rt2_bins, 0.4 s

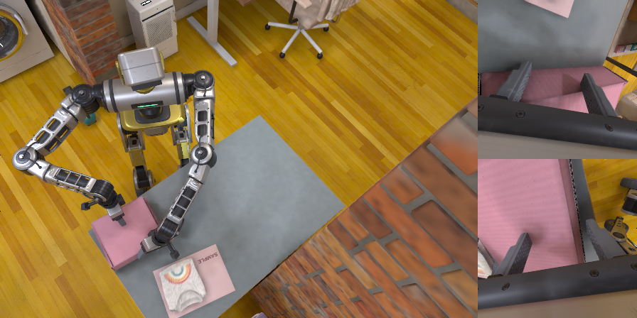R 446 -178 102, 13 5 -99, -93 -32 -14, 78. L 601 -86 44, 16 -46 -88, 28 -83 48, 71. Base. Camera 922 80 1546, -39 16 -90, 21 97 8

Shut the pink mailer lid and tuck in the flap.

0 126 127 123 126 133 128 73 128 128 128 128 128 128 90 128 128 128
